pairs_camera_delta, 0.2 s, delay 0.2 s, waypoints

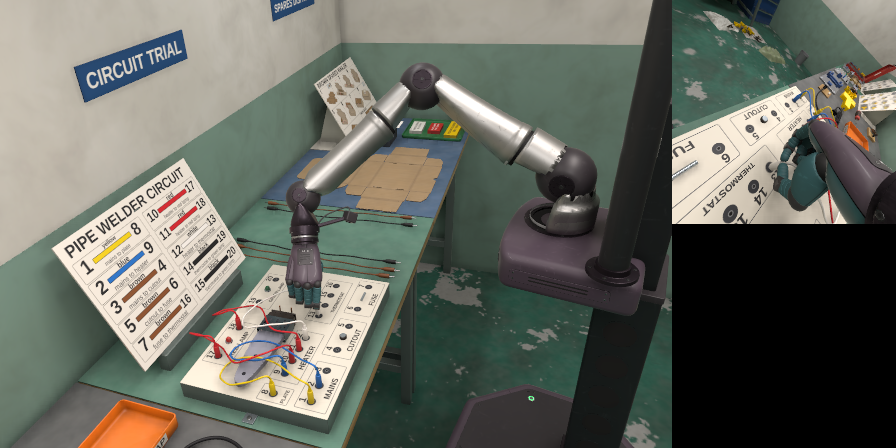R -44 177 1178, 6 86 50, 0 50 -87, 0, tips 18 35 107, 19 53 109, 7 44 74, -9 41 66, -22 39 60. Base. Camera 1591, -7 -86 -50

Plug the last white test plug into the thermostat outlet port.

position x=+1 y=+9 z=+5 rotation rx=+0.0 ry=+0.0 rz=-0.1 grip=+1 thumb thumb_x=+2 thumb_y=+13 thumb_z=-7 index index_x=+3 index_y=-12 index_z=-9 middle middle_x=+0 middle_y=+0 middle_z=-4 ring ring_x=-1 ring_y=+0 ring_z=-4 little little_x=+2 little_y=+0 little_z=-4 | base forward=+0 left=+1 turn_left=+0.0
